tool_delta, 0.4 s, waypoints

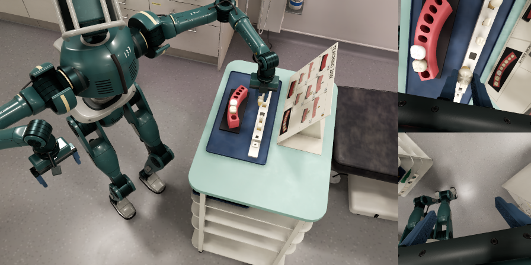R -425 1010 570, 0 100 0, -72 0 -69, 110. L 274 1149 1009, 1 100 0, 98 -1 -19, 26. Base. Camera 2122, 1 81 58, 100 -1 0

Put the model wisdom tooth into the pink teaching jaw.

R500500500 L446409505501500464474 B500500500
